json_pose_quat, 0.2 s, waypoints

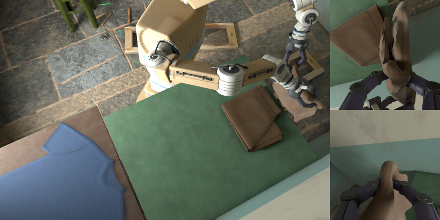R 694 -82 266, 92 4 -39, -12 -91 -39, 3, tips 0 -7 145, 0 12 144. L 548 21 266, 30 -42 -86, 84 54 2, 5, tips 0 27 145, 0 6 142. Base. Camera 263 -693 1159, -14 30 -94, 89 45 1
{"right": {"position": [0.694, -0.082, 0.266], "rotation": [0.132, -0.819, 0.162, -0.534], "gripper": 0.003, "thumb": [0.000, -0.007, 0.145], "index": [0.000, 0.012, 0.144]}, "left": {"position": [0.548, 0.021, 0.266], "rotation": [0.238, 0.463, 0.846, -0.116], "gripper": 0.005, "thumb": [0.000, 0.027, 0.145], "index": [0.000, 0.006, 0.142]}, "base": [0.000, 0.000, 0.000]}

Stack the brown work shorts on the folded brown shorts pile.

{"right": {"position": [0.691, -0.088, 0.256], "rotation": [0.124, -0.825, 0.162, -0.527], "gripper": 0.000, "thumb": [0.000, 0.017, 0.131], "index": [0.000, -0.019, 0.127]}, "left": {"position": [0.544, 0.016, 0.255], "rotation": [0.239, 0.461, 0.847, -0.116], "gripper": 0.000, "thumb": [0.000, 0.003, 0.136], "index": [0.000, 0.032, 0.122]}, "base": [0.000, 0.000, 0.001]}
